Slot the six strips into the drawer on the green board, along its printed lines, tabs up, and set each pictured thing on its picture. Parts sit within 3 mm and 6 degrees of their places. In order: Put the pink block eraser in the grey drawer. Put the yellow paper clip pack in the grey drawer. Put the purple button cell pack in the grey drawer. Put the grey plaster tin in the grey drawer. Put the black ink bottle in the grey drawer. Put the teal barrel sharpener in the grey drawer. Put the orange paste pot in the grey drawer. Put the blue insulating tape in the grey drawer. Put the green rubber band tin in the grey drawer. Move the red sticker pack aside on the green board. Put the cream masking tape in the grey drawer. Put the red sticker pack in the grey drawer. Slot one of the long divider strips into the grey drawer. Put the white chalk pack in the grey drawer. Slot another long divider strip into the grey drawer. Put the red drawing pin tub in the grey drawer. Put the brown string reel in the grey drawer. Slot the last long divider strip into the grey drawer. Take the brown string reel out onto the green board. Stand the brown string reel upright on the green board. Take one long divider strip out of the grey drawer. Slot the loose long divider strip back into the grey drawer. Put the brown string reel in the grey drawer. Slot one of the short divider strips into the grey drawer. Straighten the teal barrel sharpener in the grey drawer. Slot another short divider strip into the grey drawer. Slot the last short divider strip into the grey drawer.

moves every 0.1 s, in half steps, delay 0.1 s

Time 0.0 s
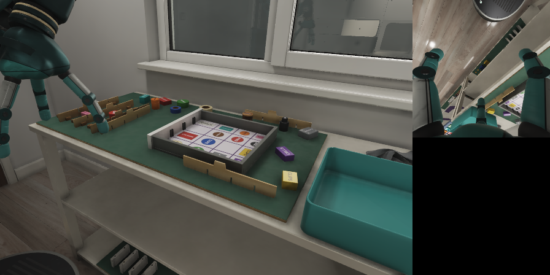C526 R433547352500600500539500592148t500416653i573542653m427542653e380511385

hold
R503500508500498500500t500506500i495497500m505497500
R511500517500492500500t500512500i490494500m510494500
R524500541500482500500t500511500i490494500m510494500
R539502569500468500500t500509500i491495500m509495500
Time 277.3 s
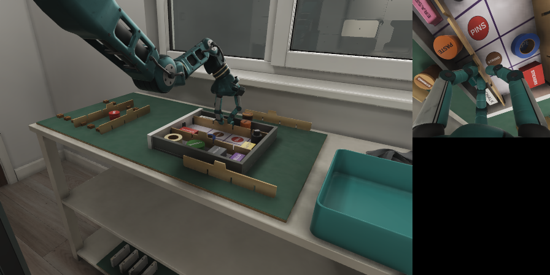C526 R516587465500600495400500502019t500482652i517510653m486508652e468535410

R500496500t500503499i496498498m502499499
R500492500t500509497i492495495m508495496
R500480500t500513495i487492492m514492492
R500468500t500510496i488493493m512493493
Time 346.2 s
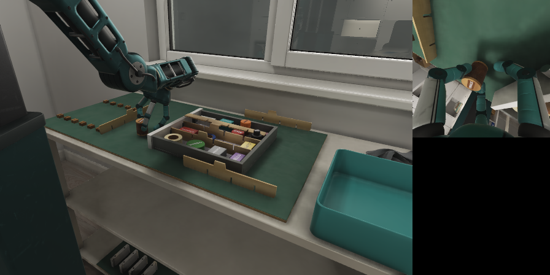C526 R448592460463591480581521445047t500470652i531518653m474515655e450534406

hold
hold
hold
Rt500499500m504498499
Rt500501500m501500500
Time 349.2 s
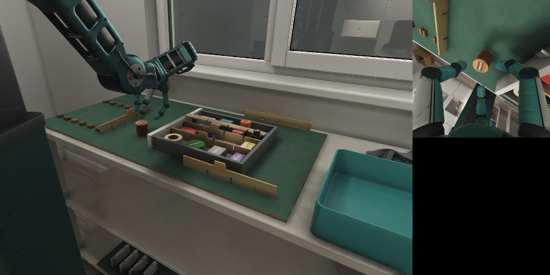C526 R448578460463591480581521445063t500460653i535520653m466520653e450535405

hold
hold
R500500500
hold
R507498503500502498500t500502499i498499499m502499499
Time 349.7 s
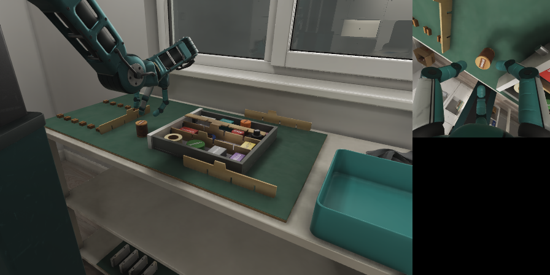C526 R447577460463591480581521445063t500460653i535520653m466520653e450534405

R517496508499504496500t500507499i491495498m509495498
R541494518499510492500t500501500i498499500m502499500
R569492530500516486500t500507499i492495498m509495498
R594494536499520482500t500499501i502501501m498501501
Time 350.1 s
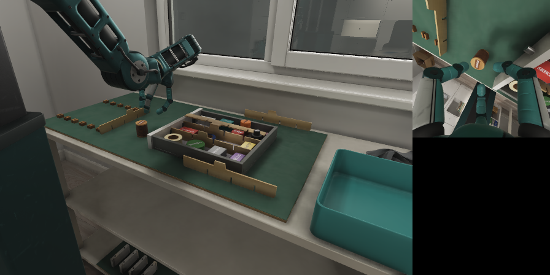C526 R455576464467593482578516439052t500465652i530517652m471517652e453531408

R608498534497522480500
R614498529497524480500m495503501
R615496523497524480500
R612494518497522480500
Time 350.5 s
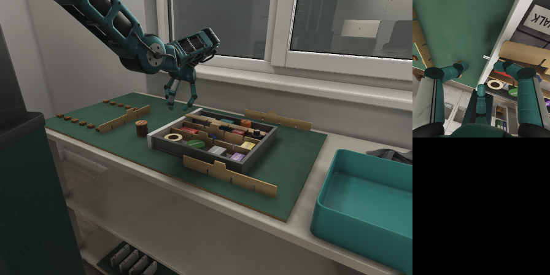C526 R481575470477596484567504426056t500464653i531518652m468518652e464521414

R611494510497520482500
R594496506498516484500
R563498503498512488500
R531498501
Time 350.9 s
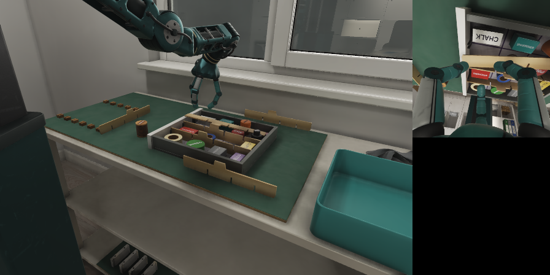C526 R497575472484597485559497419056t500464653i531518652m468519652e473510417

R512500500
R502500500500500498500
hold
R498500500
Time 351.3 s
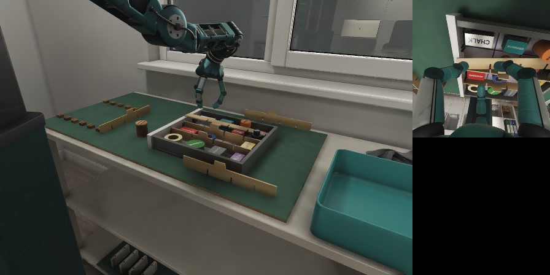C526 R499575471485598484558496419056t500464653i531518652m468519652e474509417

hold
R500498500
R500498500e500514498
Re500526498
Re500532498
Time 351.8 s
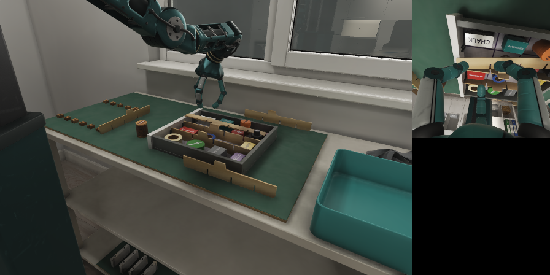C526 R499575471485598484558496419056t500464653i531518652m468519652e473512417

Re500532500
R500498500e500536500
Re502540500
Re502540502
